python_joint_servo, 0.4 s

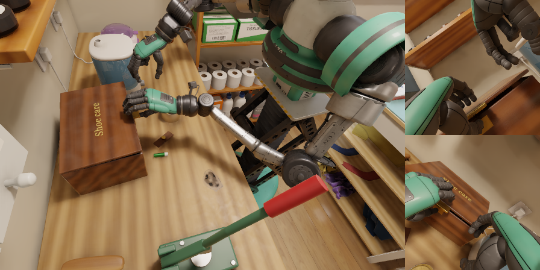R joints 63 56 -62 123 43 -76 58, 487 -143 184, 9 3 -100, 99 10 9, 48, tips 15 16 124, 23 78 125, 7 78 125, -10 40 66, -21 39 60. L joints 26 20 -53 105 -46 -44 73, 553 -32 148, 77 -19 -61, -59 15 -80, 35, tips 15 -22 124, 21 -72 125, 4 -72 125, -13 -73 122, -27 -75 109. Torso joints 322. Base. Camera 546 459 614, -28 -57 -78, -94 33 10
right.servo_j([1.099, 0.973, -1.083, 2.154, 0.750, -1.329, 1.010])
right.gripper.move(0.048)
right.move_thumb(0.015, 0.016, 0.124)
right.move_index(0.023, 0.078, 0.125)
right.move_middle(0.007, 0.078, 0.125)
right.move_ring(-0.010, 0.040, 0.066)
right.move_little(-0.021, 0.039, 0.060)
left.servo_j([0.455, 0.352, -0.933, 1.833, -0.807, -0.768, 1.271])
left.gripper.move(0.035)
left.move_thumb(0.015, -0.022, 0.124)
left.move_index(0.021, -0.072, 0.125)
left.move_middle(0.004, -0.072, 0.125)
left.move_ring(-0.013, -0.073, 0.122)
left.move_little(-0.027, -0.075, 0.109)
torso.move(0.322)
base.move(0.000, 0.000, 0.000)

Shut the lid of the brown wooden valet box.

right.move_index(0.023, 0.079, 0.125)
left.servo_j([0.464, 0.341, -0.937, 1.841, -0.741, -0.816, 1.214])
left.move_thumb(0.015, -0.021, 0.124)
